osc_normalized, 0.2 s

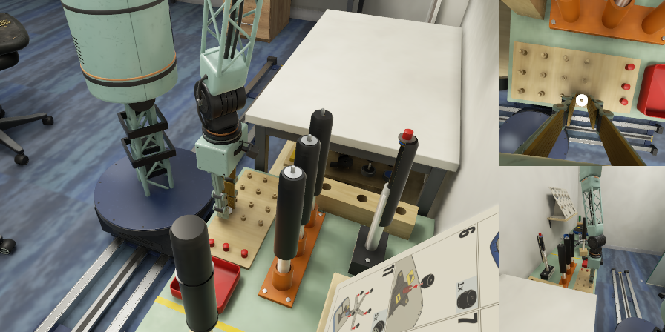R 73 -537 42, 0 0 -100, -78 -63 0, 30. Base. Camera -213 -1197 799, 36 67 -65, 88 -48 0

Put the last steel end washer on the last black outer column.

[0.008, -0.005, 0.093, 0.000, 0.000, 0.000, 0.76, 0.000, 0.000, 0.000]
